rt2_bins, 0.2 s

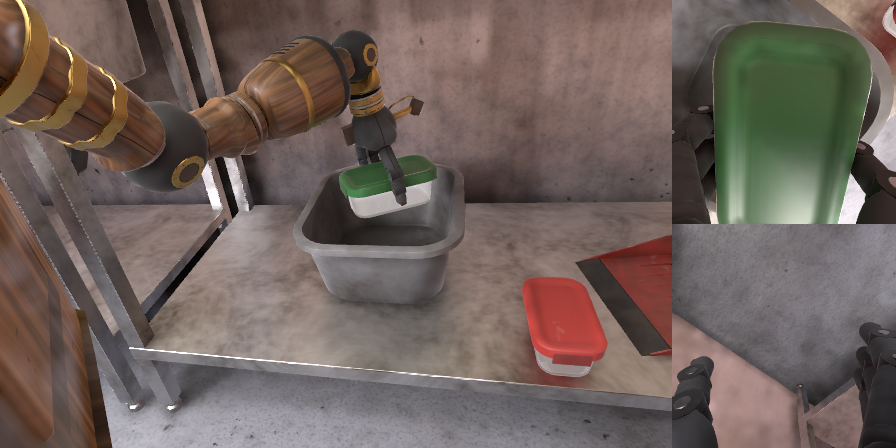R 579 -237 234, 0 0 -100, 0 100 0, 126, tips 0 -75 145, 23 74 147, 0 74 147, -23 74 147. L 610 528 217, 17 -5 -98, -30 -95 0, 85, tips 0 57 145, 23 -48 147, 0 -46 146, -23 -46 147. Camera 183 -57 572, 40 76 -51, 84 -53 -13

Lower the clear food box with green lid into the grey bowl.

0 128 129 112 128 128 128 0 128 128 128 128 128 128 128 128 128 128 128 128 128 128 128 128 128 128 112 128 128 128 128 128 128 128 128 128 128 128 128
